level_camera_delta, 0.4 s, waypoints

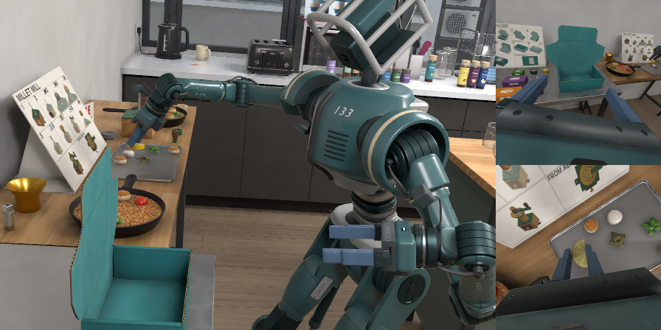R -298 519 1555, -49 86 15, 30 1 95, 26. L 168 399 763, -96 17 21, 24 15 96, 110. Base. Camera 621, 3 34 94, 100 -8 0

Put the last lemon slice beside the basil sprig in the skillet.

R520496434500449500496 B500500500
